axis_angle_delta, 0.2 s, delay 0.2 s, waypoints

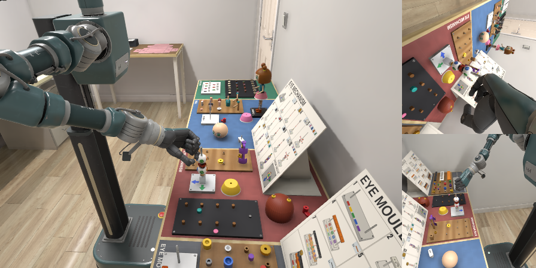R 403 -282 161, 79 -31 -52, 21 95 -25, 10, tips 17 29 107, 18 65 108, 7 44 74, -10 40 66, -21 39 59. Base. Camera 473 -872 615, -8 85 -52, 100 8 -4

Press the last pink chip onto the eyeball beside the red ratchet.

position: 1.5 -3.1 -0.5; rotation: 0.58 0.50 -0.64 18.0; gripper: 1.0; thumb: 0.1 0.0 0.0; index: 0.0 -0.1 0.0; middle: 0.0 0.0 0.0; ring: 0.0 0.0 0.0; little: 0.0 0.0 0.0
base: 0.0 0.0 0.0
